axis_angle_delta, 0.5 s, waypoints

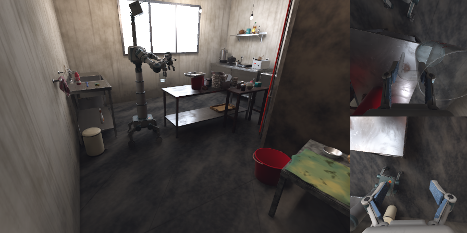R 435 -258 1169, 24 8 -97, 35 -94 1, 96. L 444 242 1009, 2 0 -100, -37 93 -1, 48. Base. Camera -170 -2589 1537, 25 88 -40, 96 -27 0

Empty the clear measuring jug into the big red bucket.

right position: 0.0 -0.1 0.0; rotation: 0.94 0.28 0.21 0.1
left position: 0.0 -0.1 0.1; rotation: 0.94 0.34 0.04 0.5; gripper: 3.9
base: 2.2 -12.3 -3.2
